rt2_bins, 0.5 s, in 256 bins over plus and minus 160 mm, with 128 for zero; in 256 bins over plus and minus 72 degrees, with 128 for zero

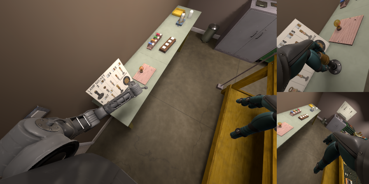R 421 -185 1467, 0 0 -100, 100 0 0, 96, tips 15 -12 123, 21 106 124, 4 106 125, -13 107 122. L 506 292 981, -1 0 -100, -55 -83 0, 42, tips 15 -20 125, 24 -77 125, 6 -77 125, -10 -40 66. Base. Camera 210 35 1747, 35 24 -91, 57 -82 0

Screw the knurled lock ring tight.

0 128 128 128 128 128 128 0 128 128 128 128 128 128 128 128 128 128 128 128 128 129 129 128 127 34 193 129 112 123 127 139 126 128 138 126 128 128 125 128 128 128
